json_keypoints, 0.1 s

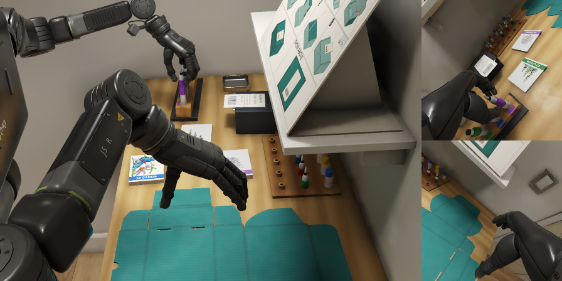R 407 -199 262, 0 0 -100, 100 0 0, 96, tips 15 -12 123, 21 106 124, 4 106 125, -13 107 122, -28 104 102. L 397 520 127, 0 0 -100, -90 44 0, 25, tips 15 -27 125, 24 -67 125, 6 -66 126, -10 -40 62, -22 -40 56. Base. Camera 384 -881 807, 5 84 -54, 99 -9 -5
{"right": {"points": [406.6, -199.5, 381.8, 349.0, -199.2, 261.6, 465.0, -199.2, 262.0], "thumb": [14.9, -12.1, 123.1], "index": [21.1, 105.7, 124.2], "middle": [3.9, 106.3, 125.3], "ring": [-12.5, 106.7, 121.6], "little": [-28.1, 104.4, 102.2]}, "left": {"points": [397.6, 519.3, 246.6, 377.1, 529.5, 126.7, 417.5, 509.8, 126.5], "thumb": [15.0, -26.7, 124.7], "index": [23.8, -66.9, 125.5], "middle": [6.4, -66.4, 125.6], "ring": [-10.0, -39.6, 62.4], "little": [-21.9, -39.8, 56.3]}, "base": [0.0, 0.0, 0.000]}

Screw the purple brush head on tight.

{"right": {"points": [406.3, -199.2, 381.8, 348.8, -199.0, 261.5, 464.8, -199.0, 262.1]}, "left": {"points": [396.6, 518.6, 246.6, 373.8, 518.3, 126.7, 418.6, 519.0, 126.6], "thumb": [15.2, -26.9, 124.8], "index": [23.8, -67.0, 125.5], "middle": [6.5, -66.3, 125.6], "ring": [-10.0, -39.6, 64.4], "little": [-21.9, -39.8, 58.3]}, "base": [-0.1, 0.0, 0.000]}
